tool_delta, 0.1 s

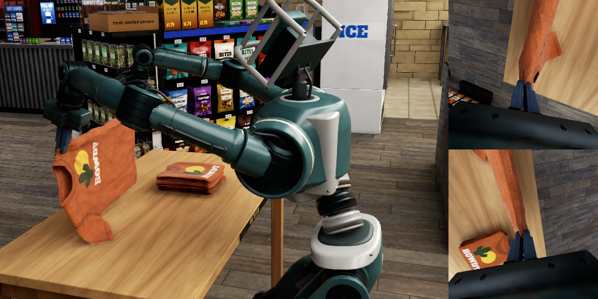R -323 399 1721, -29 95 10, -91 -31 29, 4. L -440 398 1356, -29 95 10, 90 30 -31, 4. Base. Camera 688, -1 29 96, 100 2 0

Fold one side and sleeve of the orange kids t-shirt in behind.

R499509478497500500496 L500491478503500500496 B500500500
